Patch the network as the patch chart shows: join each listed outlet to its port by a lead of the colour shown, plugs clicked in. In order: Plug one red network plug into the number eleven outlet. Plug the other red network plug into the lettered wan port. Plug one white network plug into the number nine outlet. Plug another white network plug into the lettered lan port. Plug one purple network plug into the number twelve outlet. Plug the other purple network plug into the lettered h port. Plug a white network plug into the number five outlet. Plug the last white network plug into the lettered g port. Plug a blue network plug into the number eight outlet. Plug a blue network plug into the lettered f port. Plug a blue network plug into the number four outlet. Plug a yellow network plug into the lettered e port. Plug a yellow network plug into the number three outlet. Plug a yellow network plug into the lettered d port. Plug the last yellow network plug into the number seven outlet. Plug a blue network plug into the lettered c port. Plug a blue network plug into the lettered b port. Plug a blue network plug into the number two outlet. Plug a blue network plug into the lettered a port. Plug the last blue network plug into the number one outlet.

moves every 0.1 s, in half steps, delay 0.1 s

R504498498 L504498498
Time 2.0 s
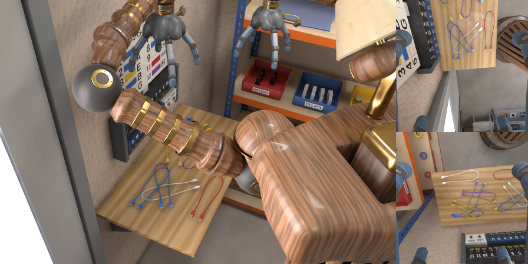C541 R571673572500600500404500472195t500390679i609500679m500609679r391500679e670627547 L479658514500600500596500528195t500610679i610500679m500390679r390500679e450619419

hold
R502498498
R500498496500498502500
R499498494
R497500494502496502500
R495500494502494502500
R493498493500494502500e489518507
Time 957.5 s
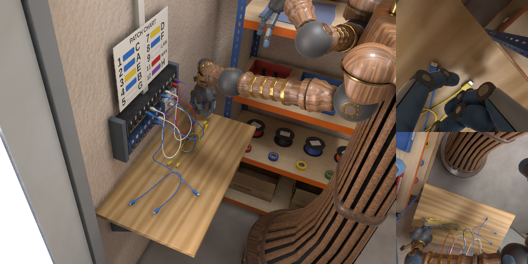C541 R594664586514597480429495430195t500382675i618500675m500625671r375500671e594623500 L519798628500600501538499592000t500479648i519500679m500524605r480500679e541686534

Lt500495492
hold
Lt500495492
Lt500495493
hold
L501500488t500495494
L498504474t500495495
L494510458
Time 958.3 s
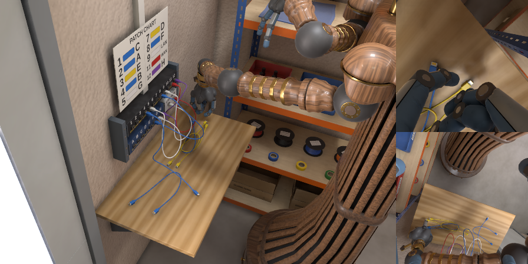C541 R594664586514597480429495430195t500382675i618500675m500625671r375500671e594623500 L519798627500600501538499592000t500479646i520500679m500524604r480500679e541686533

L491514445500502498500t500495496
L491516439t500495495
L491518443502502498500t500495492
L494522456t500495492
L498522474500502500500t500495492
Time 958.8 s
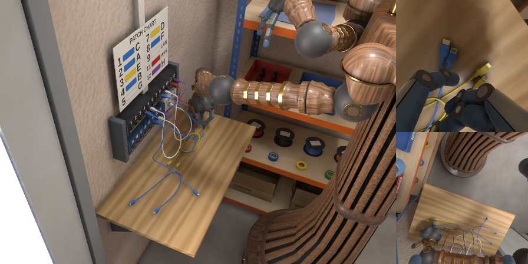C541 R594664586514597480429495430195t500382675i618500675m500625671r375500671e594623500 L517803613501600502539498592000t500479648i520500679m500524605r480500679e532686519

L501520490
L504516498
L507512505t500495494
L509504511t500495495
L513500513t500495495
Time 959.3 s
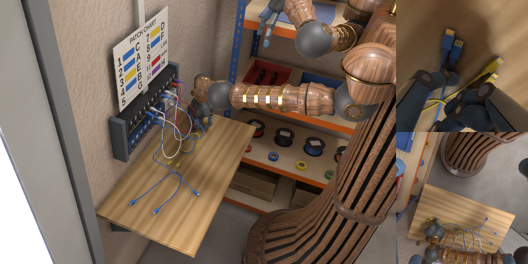C541 R594664586514597480429495430195t500382675i618500675m500625671r375500671e594623500 L516808610501600501540498592000t500479646i519500679m500524604r480500679e532689518

L513500515t500495496i501501500
L515500515t500495495i502502501
L517500515t500495492r499502501
L517500515t500495492i503502501
L515500515t500495492r498503501
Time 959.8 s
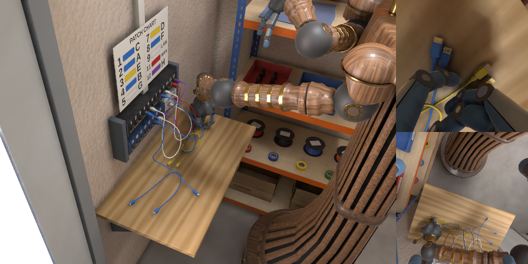C541 R594664586514597480429495430195t500382675i618500675m500625671r375500671e594623500 L520808614501600501540498592000t500479648i519500679m500524605r481499679e534690522

L516500517i504502501r497503501
L516500517i503502502r496502501
L514500517
L512498517
L509500515t500495496i499499500r501498500
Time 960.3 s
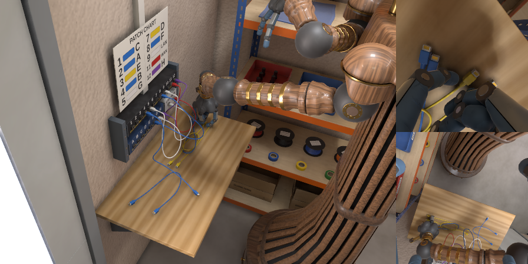C541 R594664586514597480429495430195t500382675i618500675m500625671r375500671e594623500 L523808619501600501540499592000t500479646i521501679m500524604r479501679e537690526

L507500511i497499499r504497499
L505500508t500495496i496499498r505496499
Lr503499499
Lt500495492r500501500
Li501500501r498502501
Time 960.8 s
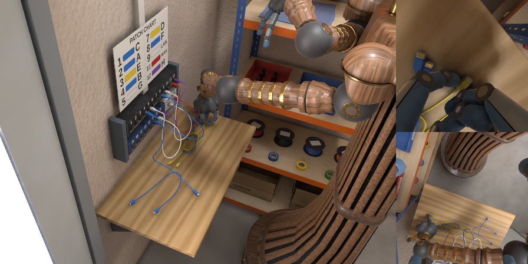C541 R594664586514597480429495430195t500382675i618500675m500625671r375500671e594623500 L524808622501600501540498592000t500479649i517499678m500524605r482498678e539691529

Lt500495492i502501501
Lr497502501
L502498502t500495494r496502500
Lt500495495i501500500r495502501
L502500502t500495495
Lt500495496r499500501
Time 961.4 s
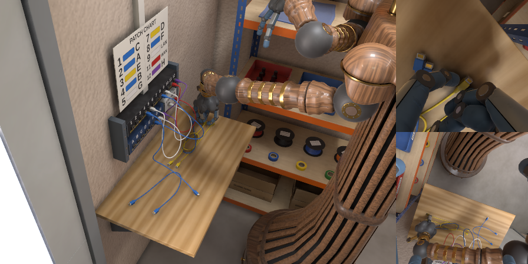C541 R594664586514597480429495430195t500382675i618500675m500625671r375500671e594623500 L524808622501600501540498592000t500479647i519500679m500525604r479501679e540691529

Lt500495495r501499501
Lt500495492r503498501
Lt500495492r504498500
Lt500495492r504498500
Lr503499499
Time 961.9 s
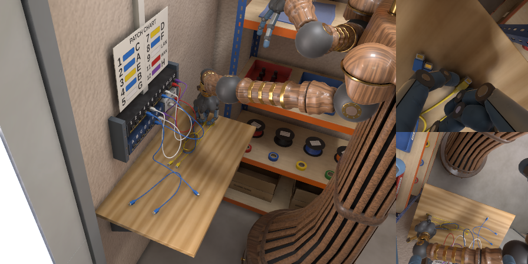C541 R595664586514597480429495430195t500382675i618500675m500625671r375500671e594623500 L524808622501600501540498592000t500479646i520500679m500524605r481500680e540691529

Lr500500499
Lt500495494i492500499r498501499
Lt500495495r508502499
Lt500495495r508501499
Lt500495496
